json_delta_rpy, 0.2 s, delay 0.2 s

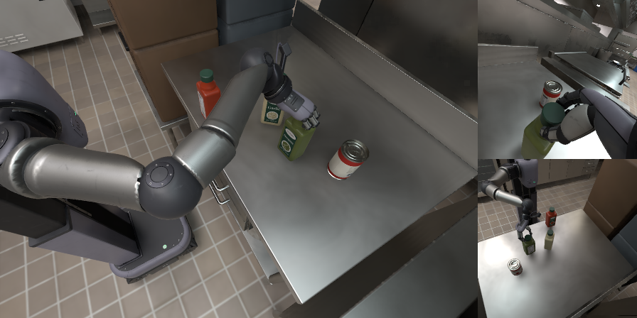R 645 -248 1076, 47 16 -87, 32 -95 0, 38, tips 13 15 105, 18 64 106, 3 66 106, -10 57 103. Camera 296 -507 1495, 27 45 -85, 87 -49 2

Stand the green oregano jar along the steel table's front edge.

{"arm": {"position": {"x": -0.6, "y": 0.2, "z": 13.5}, "grip": 0.24, "thumb": {"thumb_x": -0.1, "thumb_y": 2.1, "thumb_z": -1.5}, "index": {"index_x": 0.3, "index_y": -3.5, "index_z": -2.2}, "middle": {"middle_x": 0.5, "middle_y": -3.0, "middle_z": -0.7}, "ring": {"ring_x": 0.0, "ring_y": -3.3, "ring_z": 0.0}}}
